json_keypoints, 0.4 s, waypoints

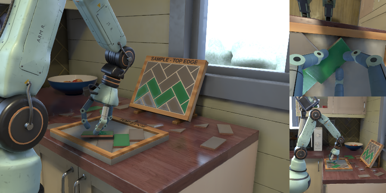R 265 108 55, -33 15 -93, 39 92 1, 37, tips 0 -29 147, 18 10 143, -24 19 146. Base. Camera -251 -601 359, 71 67 -22, 68 -73 1
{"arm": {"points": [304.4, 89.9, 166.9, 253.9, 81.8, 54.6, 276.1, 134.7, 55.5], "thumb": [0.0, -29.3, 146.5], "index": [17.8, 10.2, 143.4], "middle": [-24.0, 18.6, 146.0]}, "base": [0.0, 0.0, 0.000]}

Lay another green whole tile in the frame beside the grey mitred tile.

{"arm": {"points": [302.1, 85.1, 159.4, 255.4, 83.9, 46.9, 272.2, 122.8, 47.5], "thumb": [0.0, -22.6, 143.8], "index": [17.9, 10.1, 143.3], "middle": [-17.8, 10.5, 143.4]}}
